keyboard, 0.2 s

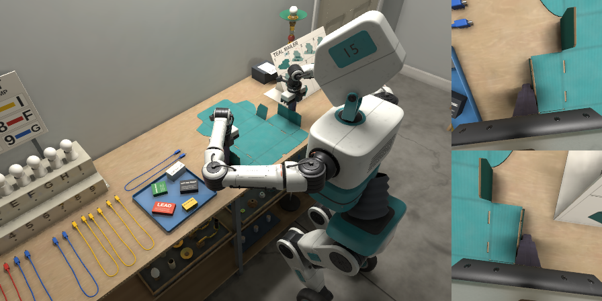R 269 1095 1360, 0 100 0, 75 0 66, 0. L -61 1095 1069, 0 100 0, 75 0 66, 0. Base. Camera 1858, -4 69 72, 100 6 0

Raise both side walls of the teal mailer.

R> a4 s3 L> d3 w3
